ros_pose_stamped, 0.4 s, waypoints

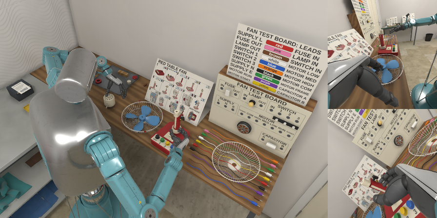R 479 -146 188, 20 98 0, 93 -19 -31, 37, tips 14 21 124, 21 73 125, 4 72 126. L 349 313 154, -34 -37 -87, -74 68 0, 94, tips 15 8 124, 21 -101 126, 4 -101 125. Base. Camera -113 -853 1281, 41 57 -71, 83 -56 2
right_pose: {position: {x: 0.4792, y: -0.1459, z: 0.1883}, orientation: {x: -0.611, y: -0.357, z: -0.470, w: 0.528}}
right_gripper: {position: 0.0366}
right_thumb: {thumb_x: 0.0145, thumb_y: 0.0208, thumb_z: 0.1243}
right_index: {index_x: 0.0213, index_y: 0.0725, index_z: 0.1254}
right_middle: {middle_x: 0.0042, middle_y: 0.0724, middle_z: 0.1256}
left_pose: {position: {x: 0.3491, y: 0.3132, z: 0.1538}, orientation: {x: 0.388, y: -0.884, z: 0.104, w: 0.238}}
left_gripper: {position: 0.0936}
left_thumb: {thumb_x: 0.0151, thumb_y: 0.0077, thumb_z: 0.1243}
left_index: {index_x: 0.0214, index_y: -0.1011, index_z: 0.1257}
left_middle: {middle_x: 0.0038, middle_y: -0.1008, middle_z: 0.1253}
base: {forward: 0.0000, left: 0.0000, turn_left: 0.000}

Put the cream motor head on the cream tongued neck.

right_gripper: {position: 0.0371}
right_thumb: {thumb_x: 0.0149, thumb_y: 0.0206, thumb_z: 0.1250}
right_index: {index_x: 0.0213, index_y: 0.0724, index_z: 0.1254}
right_middle: {middle_x: 0.0038, middle_y: 0.0723, middle_z: 0.1258}
left_pose: {position: {x: 0.3564, y: 0.4151, z: 0.1225}, orientation: {x: 0.386, y: -0.886, z: 0.100, w: 0.237}}
left_thumb: {thumb_x: 0.0151, thumb_y: 0.0078, thumb_z: 0.1248}
left_index: {index_x: 0.0214, index_y: -0.1011, index_z: 0.1258}
left_middle: {middle_x: 0.0038, middle_y: -0.1010, middle_z: 0.1253}
base: {forward: 0.0000, left: 0.0002, turn_left: 0.000}
